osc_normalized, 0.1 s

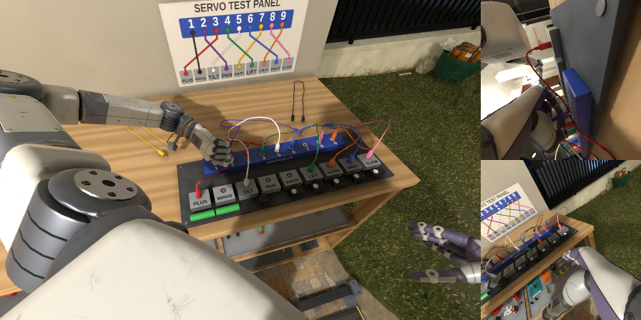R 426 -142 106, -21 82 -53, 98 15 -15, 96, tips 15 -12 123, 21 106 124, 4 106 125, -13 107 122, -28 104 102. L 415 332 56, 70 -57 -42, 61 79 -5, 0, tips 17 -36 106, 19 -57 109, 7 -45 63, -10 -43 56, -22 -42 51. Base. Head 40 50. Camera 110 50 525, 49 41 -77, 64 -77 0

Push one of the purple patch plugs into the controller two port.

[0.000, 0.000, 0.000, 0.000, 0.000, 0.000, -1.00, 0.000, 0.000, 0.000, 0.000, 0.000, 0.000, 0.000, 0.000, 0.000, 0.000, 0.000, 0.000, 0.000, 0.000, 0.000, -0.001, 0.004, 0.022, 0.000, 0.000, 0.000, 0.99, 0.002, 0.006, 0.007, 0.000, 0.000, 0.000, 0.000, 0.000, 0.000, 0.000, 0.000, 0.000, 0.000, 0.000, 0.000, 0.000, 0.000, 0.000, 0.000, 0.000]
